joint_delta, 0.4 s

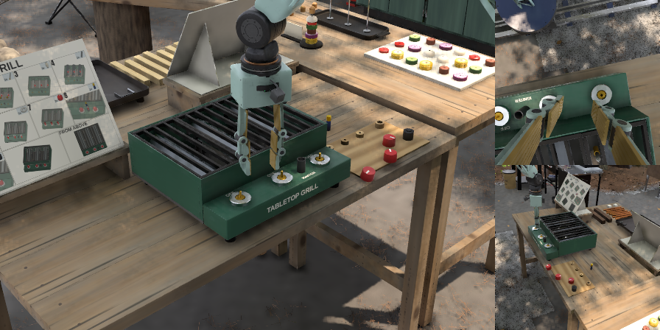R joints -21 35 108 0 36 41, 709 268 173, 1 1 -100, 34 94 1, 60. Torso joints 148. Base. Camera -402 1243 1043, 66 -55 -51, -65 -76 -2

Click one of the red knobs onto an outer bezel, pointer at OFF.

R577477543497487431497 B500500500
